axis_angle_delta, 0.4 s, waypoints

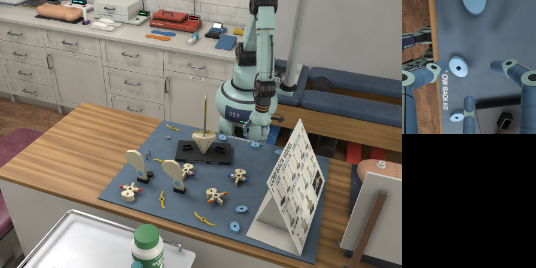R 345 155 70, 1 -1 -100, 92 -39 1, 70, tips 0 -43 147, 37 21 146, -37 22 146. Base. Camera 1754 383 1054, -78 -27 -57, -35 93 3

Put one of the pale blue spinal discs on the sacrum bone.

position: -0.5 0.4 -4.5; rotation: 0.32 0.15 0.94 1.9; gripper: 7.0; thumb: 0.0 0.0 0.0; index: 0.1 0.0 0.0; middle: 0.0 0.0 0.0
base: 0.0 0.0 0.0
